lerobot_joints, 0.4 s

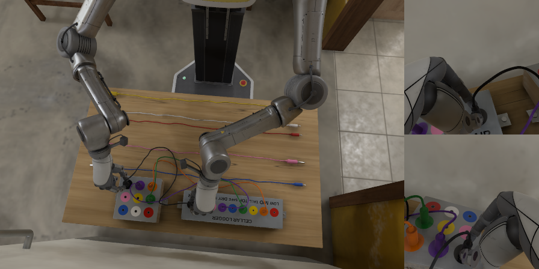R joints 31 42 -35 97 32 -60 59, 718 -259 95, 6 32 -95, 99 -17 0, 5, tips 16 36 134, 17 65 136, 7 48 68, -12 47 60. L joints 55 21 -67 75 24 -58 91, 763 -20 71, 5 -32 -95, -98 -17 0, 3, tips 16 -37 133, 17 -64 136, 7 -48 67, -11 -47 60. Torso joints 831. Base. Camera 829 27 1045, -31 -4 -95, -10 99 -1
{"right_j1.pos": 30.6, "right_j2.pos": 41.7, "right_j3.pos": -34.9, "right_j4.pos": 96.6, "right_j5.pos": 32.3, "right_j6.pos": -60.2, "right_j7.pos": 59.4, "right_grip.pos": 4, "right_thumb_x.pos": 16.2, "right_thumb_y.pos": 36.0, "right_thumb_z.pos": 133.6, "right_index_x.pos": 16.9, "right_index_y.pos": 65.4, "right_index_z.pos": 135.6, "right_middle_x.pos": 7.4, "right_middle_y.pos": 48.3, "right_middle_z.pos": 67.7, "right_ring_x.pos": -11.5, "right_ring_y.pos": 46.9, "right_ring_z.pos": 60.0, "left_j1.pos": 55.0, "left_j2.pos": 20.8, "left_j3.pos": -66.9, "left_j4.pos": 74.9, "left_j5.pos": 23.6, "left_j6.pos": -57.5, "left_j7.pos": 90.6, "left_grip.pos": 3, "left_thumb_x.pos": 16.4, "left_thumb_y.pos": -37.2, "left_thumb_z.pos": 133.4, "left_index_x.pos": 16.9, "left_index_y.pos": -63.8, "left_index_z.pos": 135.9, "left_middle_x.pos": 7.3, "left_middle_y.pos": -48.5, "left_middle_z.pos": 67.4, "left_ring_x.pos": -10.7, "left_ring_y.pos": -47.1, "left_ring_z.pos": 60.3, "t1.pos": 830.6, "forward.pos": 0.0, "left.pos": 0.0, "turn_left.pos": 0.0}

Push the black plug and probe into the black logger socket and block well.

{"right_j1.pos": 32.2, "right_j2.pos": 45.0, "right_j3.pos": -33.6, "right_j4.pos": 101.8, "right_j5.pos": 34.9, "right_j6.pos": -65.2, "right_j7.pos": 59.8, "right_grip.pos": 11, "right_thumb_x.pos": 15.2, "right_thumb_y.pos": 31.0, "right_thumb_z.pos": 133.6, "right_index_x.pos": 15.9, "right_index_y.pos": 70.4, "right_index_z.pos": 135.6, "right_middle_x.pos": 6.4, "right_middle_y.pos": 48.3, "right_middle_z.pos": 74.1, "right_ring_x.pos": -11.5, "right_ring_y.pos": 45.3, "right_ring_z.pos": 67.0, "left_j1.pos": 57.0, "left_j2.pos": 26.7, "left_j3.pos": -65.6, "left_j4.pos": 86.4, "left_j5.pos": 26.7, "left_j6.pos": -66.2, "left_j7.pos": 90.5, "left_grip.pos": 9, "left_thumb_x.pos": 15.4, "left_thumb_y.pos": -32.2, "left_thumb_z.pos": 133.4, "left_index_x.pos": 15.9, "left_index_y.pos": -68.9, "left_index_z.pos": 134.9, "left_middle_x.pos": 7.4, "left_middle_y.pos": -48.4, "left_middle_z.pos": 73.8, "left_ring_x.pos": -10.7, "left_ring_y.pos": -45.5, "left_ring_z.pos": 67.0, "t1.pos": 831.4, "forward.pos": 0.0, "left.pos": 0.1, "turn_left.pos": 0.0}
